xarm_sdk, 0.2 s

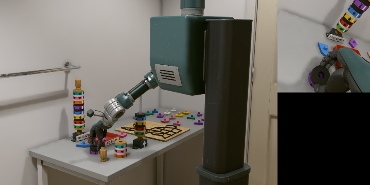R 609 31 31, 3 15 -99, 99 -10 2, 43, tips 15 17 124, 24 76 125, 6 75 125, -10 42 56, -22 42 51. Base. Camera -722 771 557, 79 -58 -18, -59 -81 0
arm.set_servo_cartesian([608.5, 30.8, 31.4, 179.0, -8.6, 84.4])
arm.set_gripper_position(384)
arm.move_thumb(15.1, 16.7, 124.4)
arm.move_index(23.7, 75.6, 125.4)
arm.move_middle(6.4, 74.6, 125.2)
arm.move_ring(-10.3, 42.2, 55.8)
arm.move_little(-22.0, 42.2, 50.7)
base.move(0.0, 0.0, 0.0)

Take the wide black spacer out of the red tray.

arm.set_servo_cartesian([608.0, 30.5, 28.7, 178.9, -8.7, 84.4])
arm.set_gripper_position(254)
arm.move_thumb(16.0, 33.4, 121.4)
arm.move_index(22.7, 67.2, 124.2)
arm.move_middle(6.3, 66.2, 122.7)
arm.move_ring(-10.6, 42.4, 55.7)
arm.move_little(-21.3, 41.4, 51.0)
